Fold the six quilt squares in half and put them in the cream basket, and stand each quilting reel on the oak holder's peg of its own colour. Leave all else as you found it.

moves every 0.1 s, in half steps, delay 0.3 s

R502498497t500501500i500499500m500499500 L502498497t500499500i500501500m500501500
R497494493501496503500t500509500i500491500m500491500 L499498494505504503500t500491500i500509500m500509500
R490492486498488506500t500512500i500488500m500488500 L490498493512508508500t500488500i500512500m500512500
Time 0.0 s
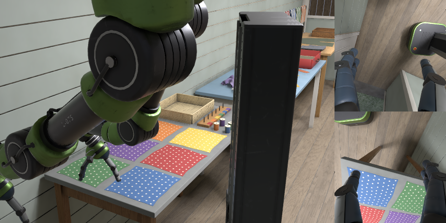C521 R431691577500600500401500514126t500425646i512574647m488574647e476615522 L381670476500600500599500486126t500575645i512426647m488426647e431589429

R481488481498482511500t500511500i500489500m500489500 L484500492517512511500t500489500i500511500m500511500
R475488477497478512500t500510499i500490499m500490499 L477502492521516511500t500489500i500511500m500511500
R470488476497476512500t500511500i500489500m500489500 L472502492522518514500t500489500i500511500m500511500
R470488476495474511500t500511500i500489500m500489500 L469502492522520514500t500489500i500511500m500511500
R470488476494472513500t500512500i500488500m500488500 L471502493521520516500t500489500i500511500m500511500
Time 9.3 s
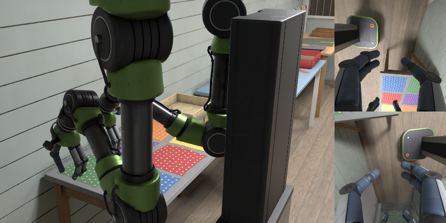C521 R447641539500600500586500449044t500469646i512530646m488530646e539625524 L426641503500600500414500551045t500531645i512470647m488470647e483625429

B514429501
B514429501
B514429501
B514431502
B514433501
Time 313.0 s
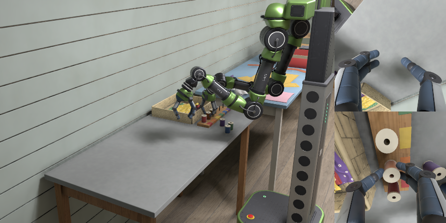C521 R564713809500600500585500447023t500480646i512520646m488522647e664671809 L521682716500600500404500473045t500532645i512469647m488470647e611672719

Rt500499500i500502500m500502500
Rt500498500i500503500m500503500
Rt500496499i500504499m500504499
Rt500491500i500508500m500508500
Rt500490499i500508500
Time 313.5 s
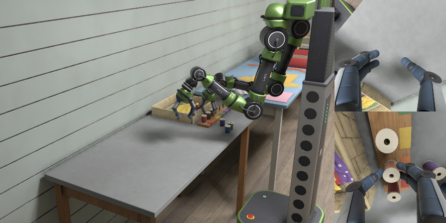C521 R564713809500600500585500447026t500479646i512521647m488523648e664671809 L521682716500600500404500473045t500532645i512469647m488470647e611672719

Rt500493500
hold
Rm500500499
hold
hold
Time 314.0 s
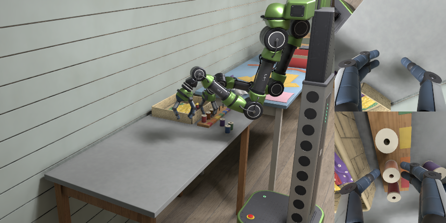C521 R564713809500600500585500447044t500469645i512529646m488531647e664671809 L521682716500600500404500473045t500532645i512469647m488470647e611672719

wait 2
R502494501
R502488501
R502480501
R503472499
R507458497500498500500
R514438490500494500500
R530432476500490500500
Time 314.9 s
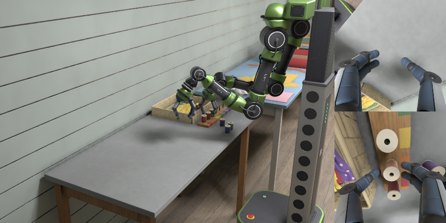C521 R564712809500600500585500447045t500468646i512531646m488531646e664671809 L521682716500600500404500473045t500532645i512469647m488470647e611672719

R550444456500484500500
R568466442500482500500
R576486435500478500500
R573498438498480499500
R565506444498482499500
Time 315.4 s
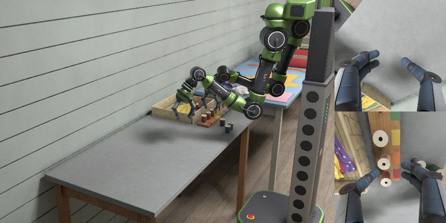C521 R569701804499600500588501452045t500468646i512531646m488531646e665671809 L521682716500600500404500473045t500532645i512469647m488470647e611672719

R552508457498486499500
R537506469500490500500
R525504480
R514502490500496500500
hold
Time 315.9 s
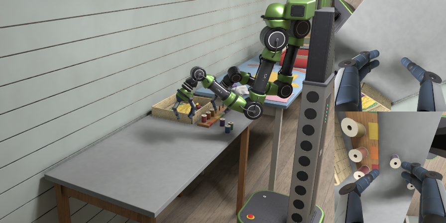C521 R582700793499600500593501464045t500468646i512531646m488531646e676673808 L521682716500600500404500473045t500532645i512469647m488470647e611672719

hold
hold
R502514501
R502530501
R502554501
R502566501
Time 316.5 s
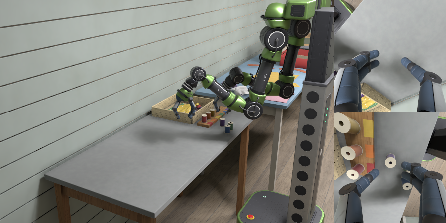C521 R584701791499600500594501466045t500468646i512531646m488531646e679674809 L521682716500600500404500473045t500532645i512469647m488470647e611672719

R504568500
R504560500
R504544500
R502530501
hold
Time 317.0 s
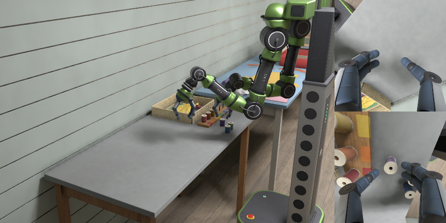C521 R584711791500600500594500466045t500468646i512531646m488531646e681674810 L521682716500600500404500473045t500532645i512469647m488470647e611672719

R502506501
hold
hold
hold
Rt500504500i500496500m500496500
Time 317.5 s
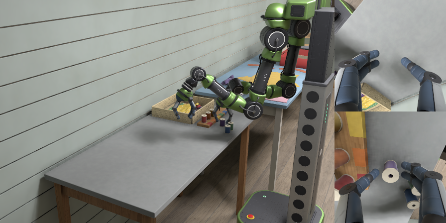C521 R584718791500600500594500466045t500468646i512531646m488531646e683674810 L521682716500600500404500473045t500532645i512469647m488470647e611672719

Rt500505500i500495500
Rt500505500m500496500
Rt500505500i500495500m500496500
Rt500505500i500495500m500496500
Rt500505500m500496500
Rt500505500i500495500m500496500
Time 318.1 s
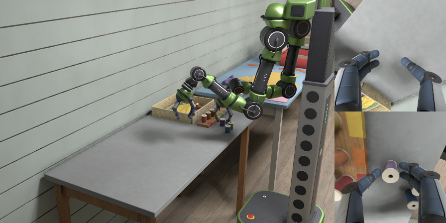C521 R584718791500600500594500466037t500473646i512526646m488527646e683674810 L521682716500600500404500473045t500532645i512469647m488470647e611672719

Rt500505500i500496500m500496500
Rt500501500i500496500m500501500
Rt500502499i500499500m500499500
Rt500507498i500497499m500496499
Rt500511496i500494498m500492498
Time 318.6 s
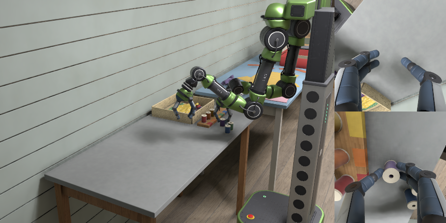C521 R584718791500600500594500466026t500478646i512521647m488523646e683674810 L521682716500600500404500473045t500532645i512469647m488470647e611672719

Rt500512496i500492497m500491498
Ri500491497
hold
hold
R503480499m500491497
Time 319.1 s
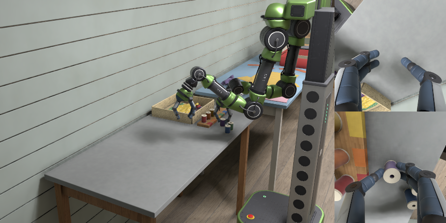C521 R584718791500600500594500466024t500480645i512520646m488523647e683674810 L521682716500600500404500473045t500532645i512469647m488470647e611672719

R503460502
R503432514500504500500
R507418530500506500500
R511420553500508500500
R515434569500510500500
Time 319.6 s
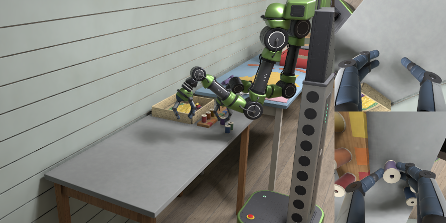C521 R584714791499600500594501466024t500480645i512520646m488522646e682674810 L521682716500600500404500473045t500532645i512469647m488470647e611672719

R516456582501512498500
R518472586501512498500
R517484587500512500500
R517488587500514500500
R517492592500514500500
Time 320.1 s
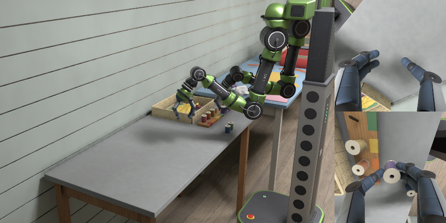C521 R586701803500600500592500460024t500480645i512520646m488522646e682674811 L521682716500600500404500473045t500532645i512469647m488470647e611672719

R519492593500514500500
R520494598500514500500
R519494600502514501500
R518494605503514499500
R519496607503514499500
